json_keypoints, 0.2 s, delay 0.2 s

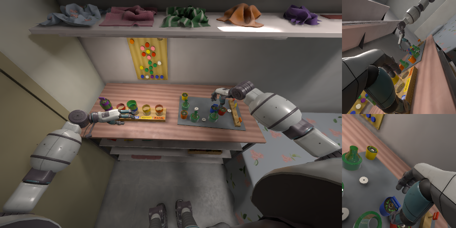R 651 -438 111, 1 -1 -100, 100 7 1, 63, tips 21 16 153, 33 99 155, 9 99 154. L 596 217 110, 28 -49 -82, -9 84 -53, 79, tips 22 -8 153, 34 -107 154, 9 -108 155. Base. Head -8 53. Camera 121 -11 746, 60 -9 -80, -15 -99 0
{"right": {"points": [649.2, -437.0, 231.3, 609.3, -441.2, 110.9, 691.8, -435.7, 111.8], "thumb": [20.9, 16.1, 152.8], "index": [33.2, 99.1, 154.6], "middle": [8.9, 99.3, 154.1]}, "left": {"points": [561.7, 276.2, 209.2, 591.3, 258.8, 84.0, 599.8, 175.3, 137.0], "thumb": [21.7, -7.7, 153.2], "index": [33.7, -107.3, 154.2], "middle": [9.3, -107.5, 154.8]}, "base": [0.0, 0.0, 0.000], "head": [-0.148, 0.921]}

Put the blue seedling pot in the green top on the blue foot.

{"right": {"points": [650.6, -438.8, 221.9, 610.9, -451.2, 102.0, 690.1, -426.9, 101.9], "thumb": [21.0, 15.8, 152.8], "index": [33.2, 98.9, 154.6], "middle": [8.8, 98.8, 154.0]}, "left": {"points": [561.7, 276.2, 209.1, 591.3, 258.9, 83.8, 599.8, 175.3, 136.8], "thumb": [21.8, -7.8, 153.2], "index": [33.7, -107.4, 154.2], "middle": [9.3, -108.5, 154.8]}, "base": [0.1, 0.0, 0.000]}
